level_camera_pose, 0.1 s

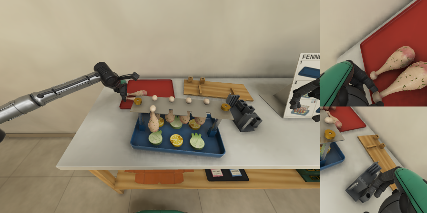R 416 234 226, 0 100 -1, -33 1 94, 35, tips 15 22 124, 23 72 125, 6 71 125, -10 40 66, -21 39 60. L -189 394 482, 0 100 0, 9 0 -100, 8, tips 15 -29 124, 16 -60 125, 6 -44 67, -10 -41 59, -21 -40 53. Base. Head 0 34. Camera 444, 0 69 72, 100 0 0
R604558306500600499467501594035t500500500i500500500m500500500r500500500l500500500 L453598371500600500509500400008t500500500i500500500m500500500r500500500l500500500 B500500500 E500500

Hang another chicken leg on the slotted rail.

Rt500499500r500500499 L457590371500600500508500400000t501489497i502512496m500500498r500499499l501500499 E499500
